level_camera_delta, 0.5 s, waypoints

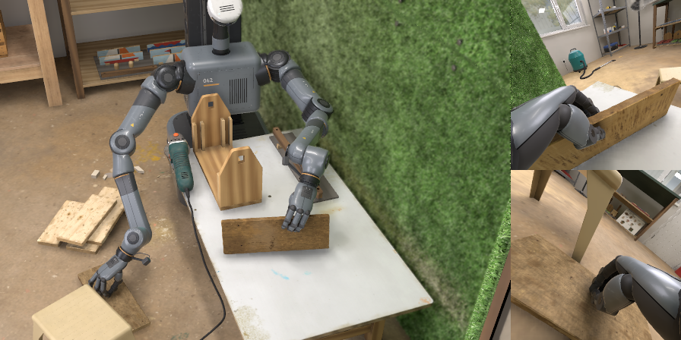R -486 1681 1557, -9 99 -12, -82 -14 -55, 0, tips 17 49 117, 24 56 122, 6 60 121, -18 107 120. L 116 1299 1494, -36 92 -13, 5 16 99, 10, tips 17 -31 124, 25 -58 124, 6 -57 124, -13 -56 121. Base. Camera 1711, 1 59 81, 100 -1 0

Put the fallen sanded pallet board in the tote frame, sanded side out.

R499498500499500502507t500486507i500502503m500496504r501492501 L499498500500500500490t504464483i499517493m500512494r499503499 B500500500
